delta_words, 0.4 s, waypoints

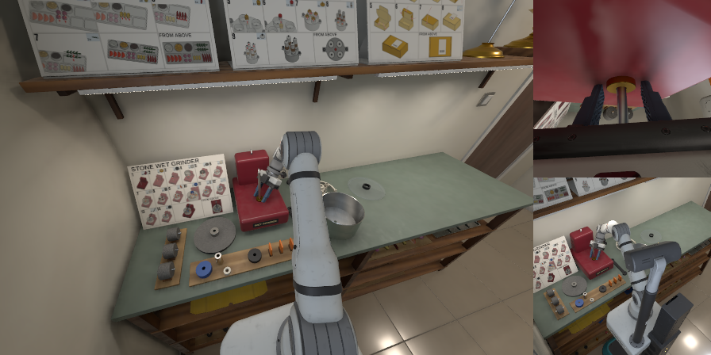R -32 625 625, -46 77 -45, 70 0 -72, 46. Base. Camera 731, 0 63 78, 100 0 0

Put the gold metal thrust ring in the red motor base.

R up 15 tipaway 0 open 1 B500500500
